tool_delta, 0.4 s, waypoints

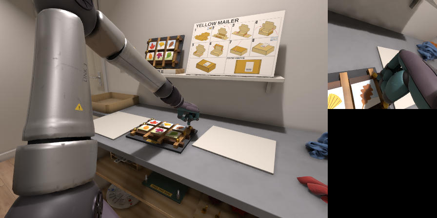R 117 271 645, 11 98 16, 92 -16 35, 0, tips 21 44 80, 17 47 124, 6 44 74, -10 40 66, -22 38 60. Base. Camera 1153, 0 30 96, 100 1 0

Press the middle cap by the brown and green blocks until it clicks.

R461453490500500500500t500501501i500501501m500500501r500500500l500500500 B500500500
